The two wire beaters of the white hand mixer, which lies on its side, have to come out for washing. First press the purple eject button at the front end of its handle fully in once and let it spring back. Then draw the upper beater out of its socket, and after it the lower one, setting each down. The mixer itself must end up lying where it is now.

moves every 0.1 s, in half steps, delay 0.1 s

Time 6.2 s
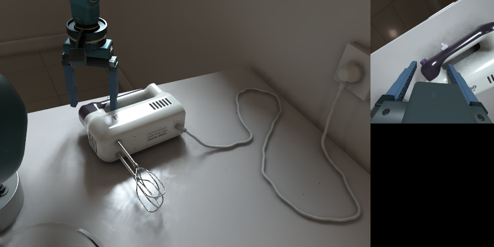C539 R464617405500600500600500491070

R533428447502460501460
R549456421502440501460
R557484407502430501471
R562506401500426500500
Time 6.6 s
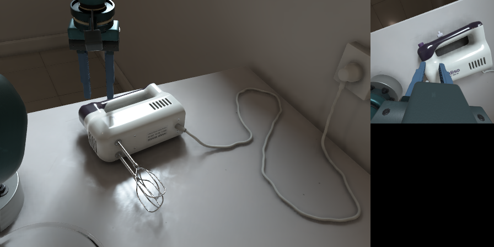C539 R470606397499600502599500515030

R562516401501428498500
R556520412501438498500
R545520429500452500500
R527514455498472499500
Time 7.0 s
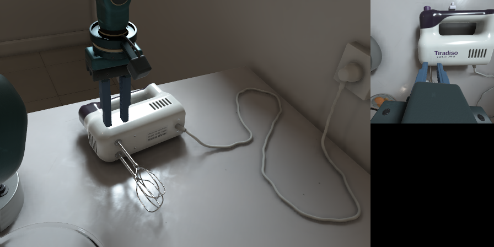C539 R480608381499600503586500552020

R513508477498486499500
hold
hold
hold
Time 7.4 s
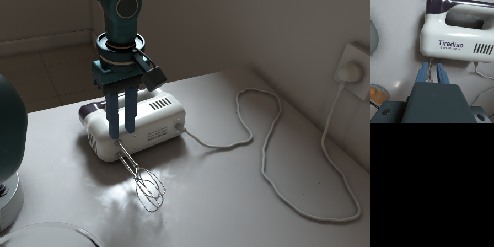C539 R482609377499600502580500559020

hold
R497522500500504500500
R494542501500506500500
R493558499500506500500
R496560499500504500500
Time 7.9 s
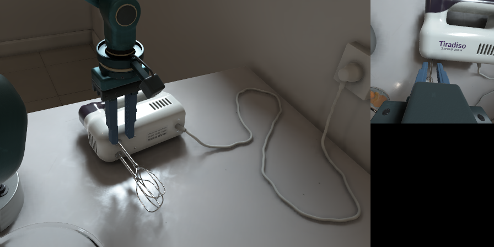C539 R482614377499600502582500558020

R497558500
R497552503
R495538506
R492524509
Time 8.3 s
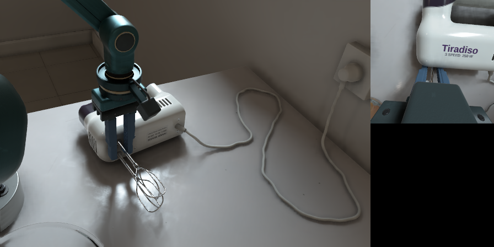C539 R481623377498600502582500557020

R494512508
hold
hold
hold
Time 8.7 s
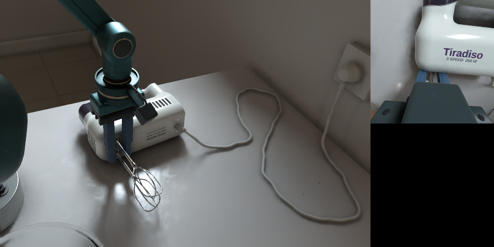C539 R480625378499600502582500557020

R499500502500500500493
hold
R500500500500500500495
hold
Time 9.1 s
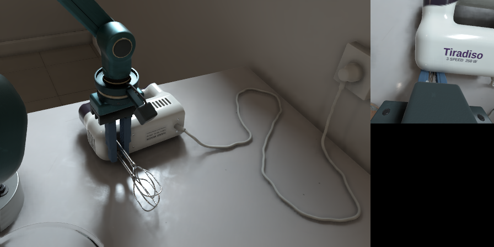C539 R480625378499600502582500557006

R500500500500500500497
hold
R500500500502500501500
R500500500506500505500
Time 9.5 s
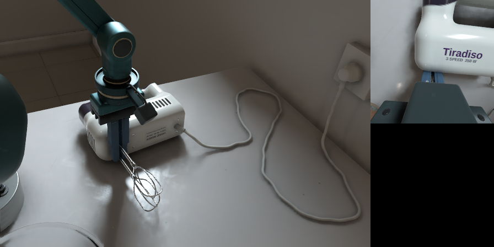C539 R480625378499600502583500556004

R500498500514500509500
R499498502523500516504
R499496502531500522500
R500494503537500525500
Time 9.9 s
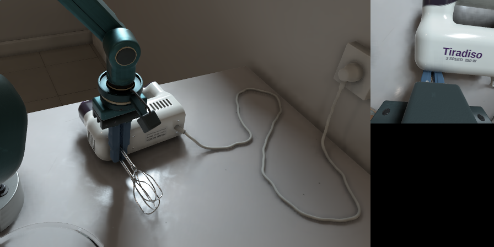C539 R480626378493599510583500556005

R500494503539500524500
R499494504539500524500
R499492504539498524500
R499492504541498526500
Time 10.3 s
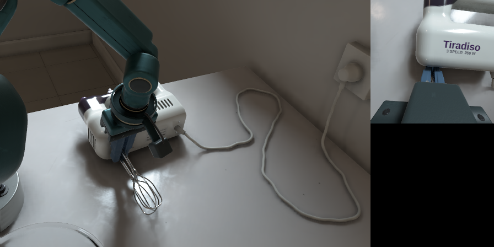C539 R480625378479593529583501556005

R500490503541500526500
R500490503539502524500
R500490503539502524500
R499490502538500523500
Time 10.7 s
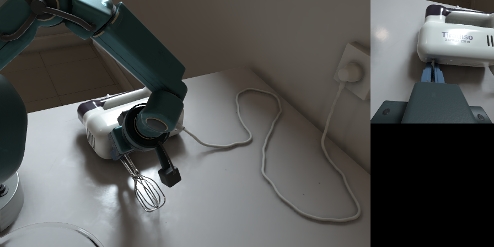C539 R480624379466580549583500556005

R500490500535500523500
R498492499525500517500
hold
hold
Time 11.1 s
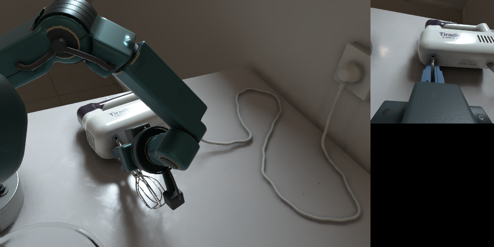C539 R480623379458566563583500556005

hold
hold
R504498493495498496500
R510498485488498493500
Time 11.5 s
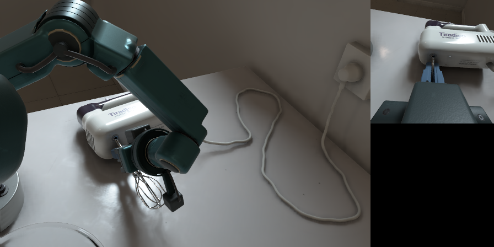C539 R480623379458565563583500556004

R517496475479500485500
R522490469470500480500
R532482470465500477500
R545480477465500477500
